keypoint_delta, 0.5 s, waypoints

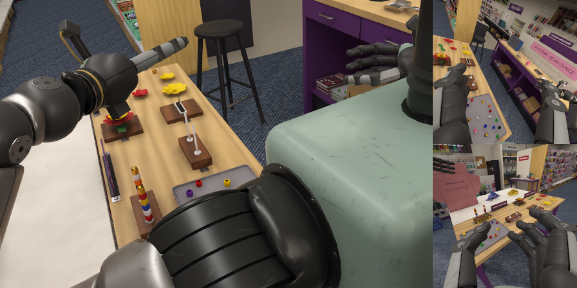R 249 368 816, -94 15 31, 31 -1 95, 46, tips 0 -36 150, 23 50 147, 0 28 149, -23 11 148. L -151 234 650, 33 15 93, 88 -41 -25, 126, tips 0 76 145, 23 -74 147, 0 -74 147, -23 -74 147. Base. Camera 668, -7 53 85, 99 12 0

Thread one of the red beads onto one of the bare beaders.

R500500500505500515495501484t500511495i500499500m500495498r500471481
